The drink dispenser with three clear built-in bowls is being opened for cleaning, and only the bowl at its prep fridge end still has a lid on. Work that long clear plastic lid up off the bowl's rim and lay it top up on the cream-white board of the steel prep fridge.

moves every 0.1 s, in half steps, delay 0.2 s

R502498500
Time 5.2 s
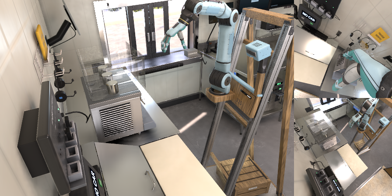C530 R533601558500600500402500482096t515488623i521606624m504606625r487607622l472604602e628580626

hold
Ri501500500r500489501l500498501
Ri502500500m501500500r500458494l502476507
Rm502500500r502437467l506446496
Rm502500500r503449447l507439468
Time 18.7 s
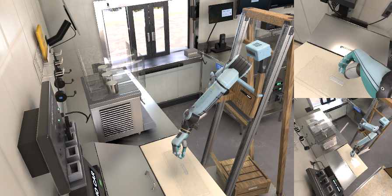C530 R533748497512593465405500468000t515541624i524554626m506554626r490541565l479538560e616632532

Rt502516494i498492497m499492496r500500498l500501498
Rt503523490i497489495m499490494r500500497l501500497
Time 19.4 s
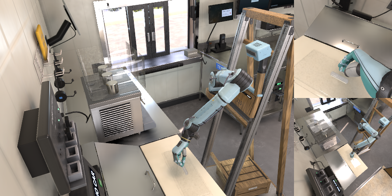C530 R533759497512593465405500468000t515544624i524552625m506551625r491541562l479540556e616643527

R513500511504502500500t499480501i501515500m500518501r500499503l500500502
R517502512506502503500t500481501i500514500m500516500
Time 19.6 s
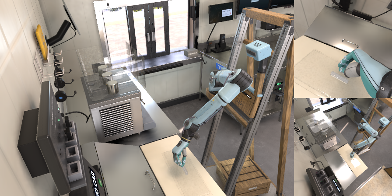C530 R533759497512593465405500468000t515542623i524553626m506553625r491540561l479539555e617643527

R515504512508504503500t500488500i499511500m500510500r499500502l500500502
R513508510510504503500i499506500r499500502
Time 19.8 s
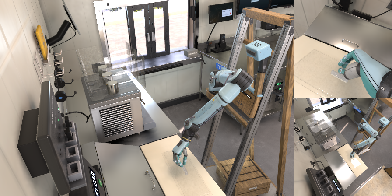C530 R534759498512593466405500468019t515530625i525563626m506565626r491540563l479540557e618642527

R509512507510504503500
R509514505512504503500r500500501l500500501
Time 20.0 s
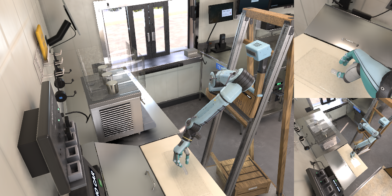C530 R535760499510594468405500469032t515523625i524569626m506571625r490540564l479540558e620643526

R508518503512504503500
R506518503514506504500
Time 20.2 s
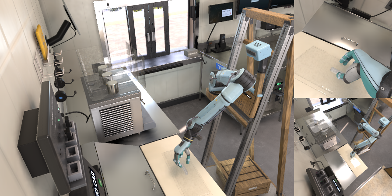C530 R536761500509595470405500470034t515522624i524571626m506571625r490540565l479540559e622643526

R504522500514506504500
R504524500515506506500
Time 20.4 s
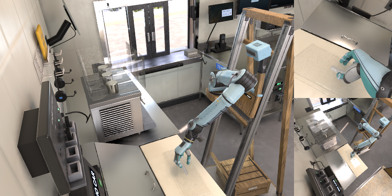C530 R536763500508596474404500472034t515522624i524571626m506571625r490540566l478540559e623644526

R502528500511504505500
R502530500510504503500
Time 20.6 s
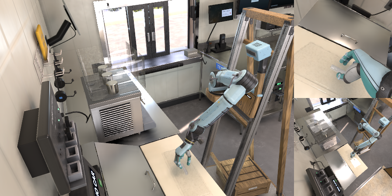C530 R537765500506597478404500474034t515522624i524571626m506571625r490540566l478540559e624646525

R500526502e507530489
R500522502e505526491
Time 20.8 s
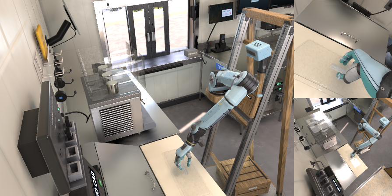C530 R537768500505598482403500475034t515522624i524571626m506571625r490540566l478540559e625648524

R500514500
R500506500
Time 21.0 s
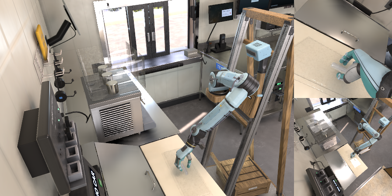C530 R537770500504598483403500476034t515522624i524571626m506571625r490540566l478540559e625651523

hold
hold
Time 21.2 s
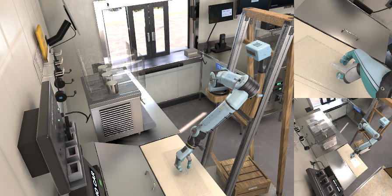C530 R537771500504598483403500476034t515522624i524571626m506571625r490540566l478540559e625652523

hold
hold
hold
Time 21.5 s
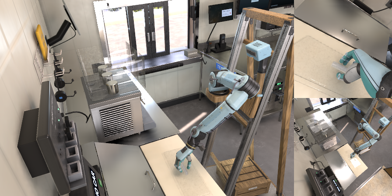C530 R537772500504598483403500476034t515522624i524571626m506571625r490540566l478540559e625652523

R500498504
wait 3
Rt500501500i500498500m500499500
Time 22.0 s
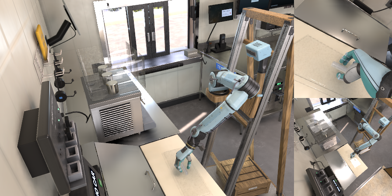C530 R536772500504598483403500476034t515522624i524571626m506571625r490540566l478540559e625652523

R502498500t500505500i500494500m500495500
Ri500494500
Rt500505500i500493500m500495500
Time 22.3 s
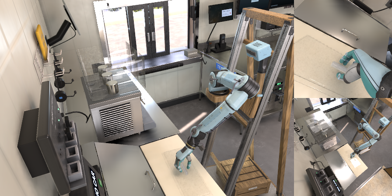C530 R536772500504598483403500476033t515523624i524570626m506571625r490540566l478540559e625652523

R502498500t500505500i500493500m500495500
Rt500504500i500493500m500495500
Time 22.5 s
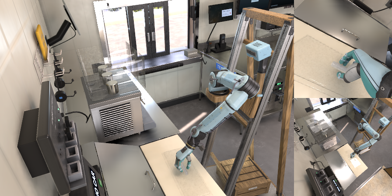C530 R536772500504598483403500476025t515526624i524566626m506567626r490540566l478540559e625652523

Rt500504500i500493500m500494500
Rt500504500i500498499m500494500
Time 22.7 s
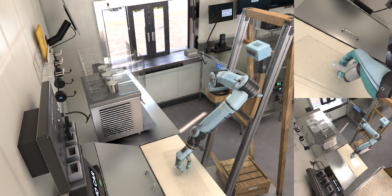C530 R537772500504598483403500476019t515529624i524562626m506564626r490540566l478540559e625652523

Rt499500500m500494500
Rm500497499
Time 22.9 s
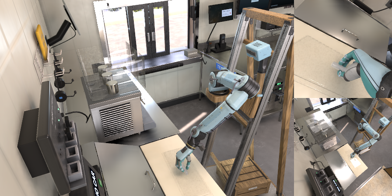C530 R537772500504598483403500476015t515530625i524559626m506560626r490540566l478540559e625652523

Rt501511497i498492498m500496497r500500499l501500499
Rt502521493i498488497m500492495r500500497l501500498
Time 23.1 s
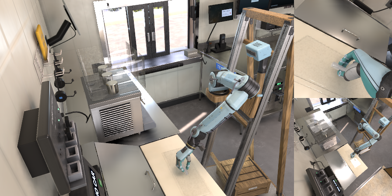C530 R537772500504598483403500476014t515530625i524559625m506558626r490540566l478540559e625652523

Rt503528489i497486495m499489494l501500497
Ri497486495r500500497
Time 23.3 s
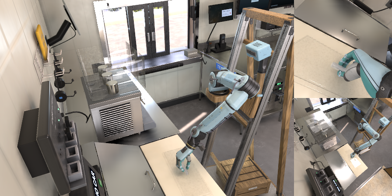C530 R537772500504598483403500476012t515531625i524558625m506558625r490540565l479540559e625652523

Rt503526490r500500497l500500498
Rr500500497l500500498
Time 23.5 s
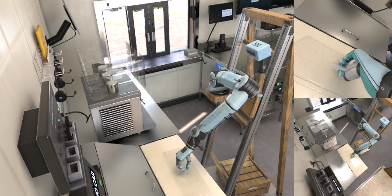C530 R537772500504598483403500476011t515532624i524557626m506558625r490540563l479540557e625652523

R500494502r500500497l500500498
R502488502
